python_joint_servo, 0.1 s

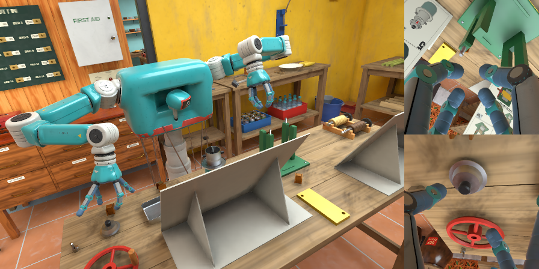R joints 54 74 -53 116 65 -89 19, 461 -381 895, 26 -21 -94, 82 57 10, 61, tips 0 -42 123, 94 0 110, 0 32 124, -94 0 110. L joints 92 68 -64 117 -92 89 -115, 467 222 1063, 37 0 -93, -93 9 -37, 27, tips 0 20 123, 21 0 123, 0 -20 123, -20 0 123. Torso joints 409. Base. Camera 1095 -339 1358, -82 38 -43, 47 88 -11
right.servo_j([0.942, 1.295, -0.923, 2.030, 1.132, -1.552, 0.333])
right.gripper.move(0.061)
right.move_thumb(0.000, -0.042, 0.123)
right.move_index(0.094, 0.000, 0.110)
right.move_middle(0.000, 0.032, 0.124)
right.move_ring(-0.094, 0.000, 0.110)
left.servo_j([1.602, 1.181, -1.124, 2.049, -1.613, 1.551, -2.000])
left.gripper.move(0.027)
left.move_thumb(0.000, 0.020, 0.123)
left.move_index(0.021, 0.000, 0.123)
left.move_middle(0.000, -0.020, 0.123)
left.move_ring(-0.020, 0.000, 0.123)
torso.move(0.409)
base.move(0.000, 0.000, 0.000)

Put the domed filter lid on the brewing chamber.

right.servo_j([0.931, 1.269, -0.979, 2.000, 1.085, -1.542, 0.192])
right.gripper.move(0.046)
right.move_thumb(0.000, -0.030, 0.123)
right.move_index(0.096, 0.000, 0.108)
right.move_middle(0.000, 0.026, 0.124)
right.move_ring(-0.096, 0.000, 0.108)
left.servo_j([1.587, 1.303, -1.082, 2.075, -1.620, 1.532, -1.869])
left.move_ring(-0.019, 0.000, 0.123)
